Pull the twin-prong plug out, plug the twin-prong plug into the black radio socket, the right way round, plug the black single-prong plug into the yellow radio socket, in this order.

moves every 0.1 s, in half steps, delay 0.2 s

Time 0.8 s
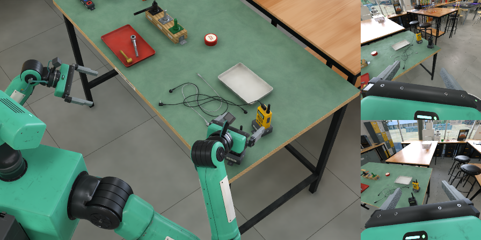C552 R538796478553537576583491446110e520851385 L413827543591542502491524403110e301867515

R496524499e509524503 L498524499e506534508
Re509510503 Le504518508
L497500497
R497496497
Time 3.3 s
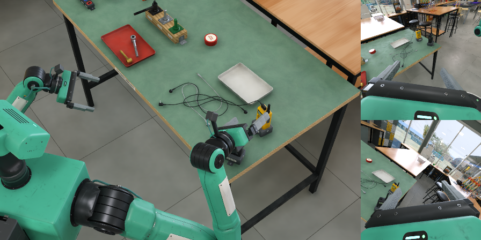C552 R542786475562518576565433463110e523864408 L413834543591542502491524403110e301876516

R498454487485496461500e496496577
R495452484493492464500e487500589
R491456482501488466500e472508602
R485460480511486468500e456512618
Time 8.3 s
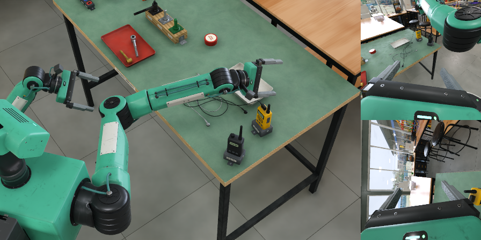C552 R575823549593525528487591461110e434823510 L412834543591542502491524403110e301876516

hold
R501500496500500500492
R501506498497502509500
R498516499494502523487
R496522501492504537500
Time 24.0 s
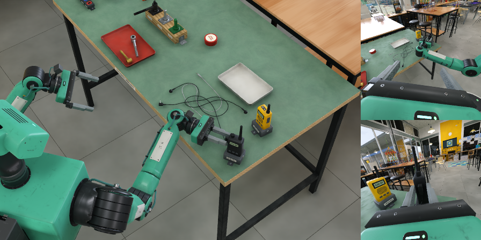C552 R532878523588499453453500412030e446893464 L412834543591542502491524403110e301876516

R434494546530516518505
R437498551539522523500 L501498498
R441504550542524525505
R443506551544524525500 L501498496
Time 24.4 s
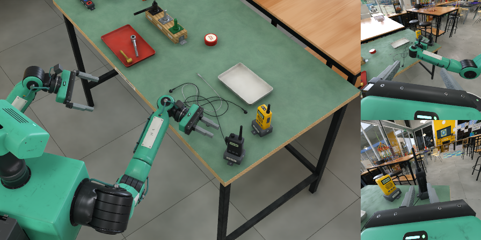C552 R519877532584514447446509417035e440886473 L412834543591542502491524403110e301876516

R443506551544524527503
R442506553546524528500
R442506554544524525503
R441504556544524527500e501440542
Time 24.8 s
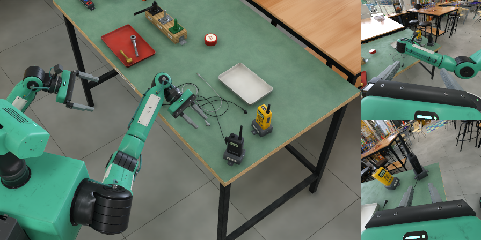C552 R506878544567548443429522434041e434871488 L412834543591542502491524403110e301876516

R441504558546524528503e508448534
R443504557546526528500e506454527
R443502557546524528503e506464521
R442500561546524526500e506474515
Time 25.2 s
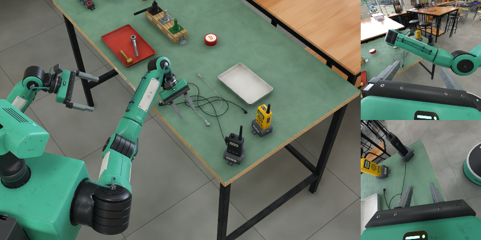C552 R493880557545576454413525457047e433859497 L412834543591542502491524403110e301876516

R442500561546524526503e503482509
R441500563546524528500e504490506
R444500561546524526503e506502502
R449504559542524525500e506510496
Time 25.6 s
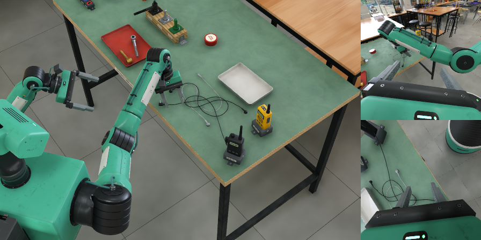C552 R480880571521595477403517481053e433853500 L412834543591542502491524403110e301876516

R455514553539520523500e505516491
R470536534527514515500e507526485
R484558518516508508500e513534481
R496560507e519532481
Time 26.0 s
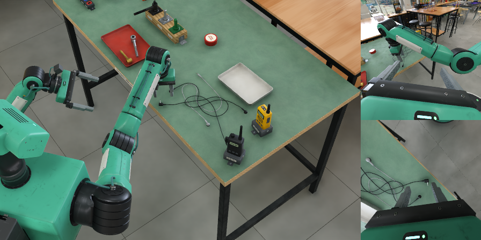C552 R469882584503600504400503501056e433855500 L412834543591542502491524403110e301876516

R503550499504500501500e517522487
R501530496
hold
hold
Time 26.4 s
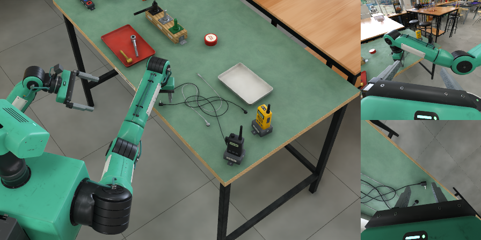C552 R467894586501600508400500503056e435861496 L412834543591542502491524403110e301876516

hold
R501500496500500500492
R501504496
R501506496500500500495
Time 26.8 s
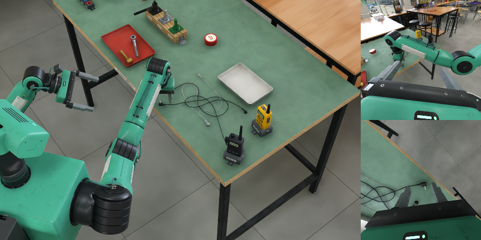C552 R467895586501600509400500503056e435862495 L412834543591542502491524403110e301876516

R501508496
R501510496
R499510496500500500496
R499508497
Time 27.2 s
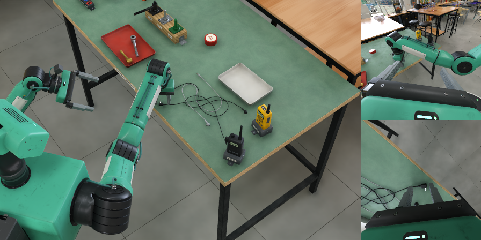C552 R467897585501600509400500503044e435863495 L412834543591542502491524403110e301876516

R501508498
R501508498
R501508496
R501506496
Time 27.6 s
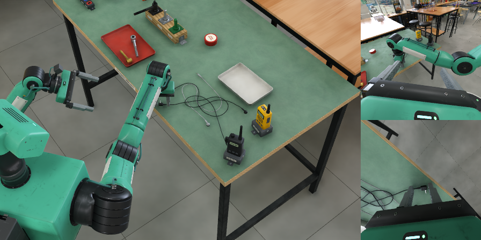C552 R467899585501600508400500503040e435863494 L412834543591542502491524403110e301876516

R501506498
R501504498
R501504498
R501506498
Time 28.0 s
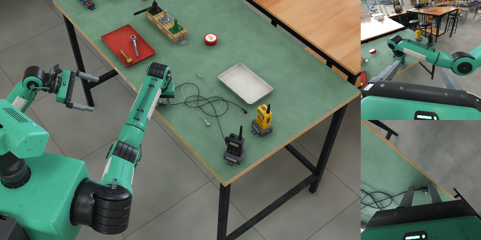C552 R467901585501600508400500503040e435864494 L412834543591542502491524403110e301876516

R501506496
R501498498
hold
hold
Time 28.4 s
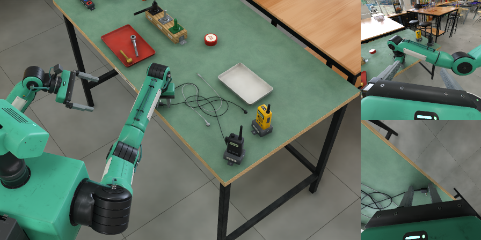C552 R467901585501600509400501503040e436864494 L412834543591542502491524403110e301876516

hold
hold
hold
R499500496499500502492
hold
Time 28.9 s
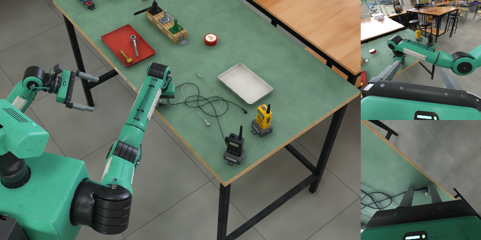C552 R467901585501600508400500503040e436864494 L412834543591542502491524403110e301876516

R501500496500500500492
R501500498500500500492
hold
R501500498500502500492
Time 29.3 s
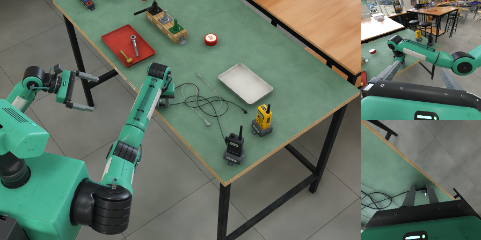C552 R467901585500600508400500503030e436864494 L412834543591542502491524403110e301876516

hold
hold
R503488497
R503472497
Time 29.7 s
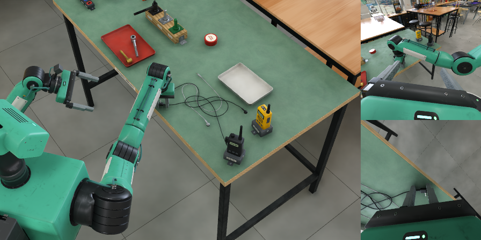C552 R467901585500600508400500504029e436864494 L412834543591542502491524403110e301876516

R501450498
R501436496500498500500
R515428492493494496500
R532432487483488488500
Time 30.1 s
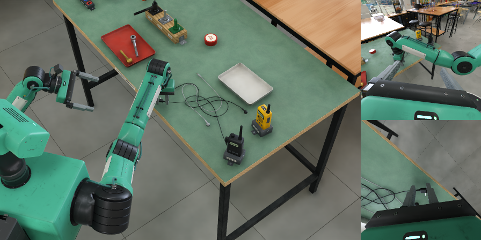C552 R467894585500600508400500504029e435863495 L412834543591542502491524403110e301876516

R553448480475480481500
R566466473468474477500
R575474472463472473500
R575474472463470471500
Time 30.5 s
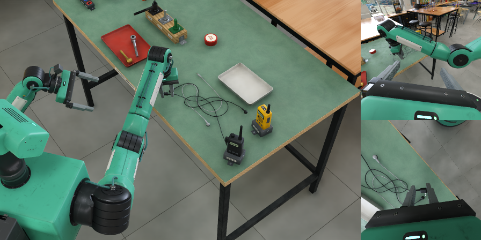C552 R476882582511599495401510491029e441856499 L412834543591542502491524403110e301876516

R577474473463470471500
R574472474465472472500
R574470474465472472500
R573472476463470473500
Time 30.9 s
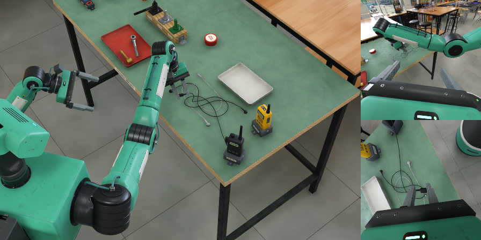C552 R492876577535589472410525465029e452848502 L412834543591542502491524403110e301876516

R575470477463470473500
R575468477463470471500
R571470477465472472500
R573470478465472472500
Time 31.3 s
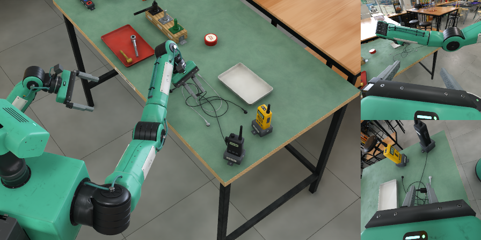C552 R508870572559570461426528439029e460845502 L412834543591542502491524403110e301876516

R572468480465472473500
R571468482463470473500
R571468484463470471500
R569470483465472472500e544534464
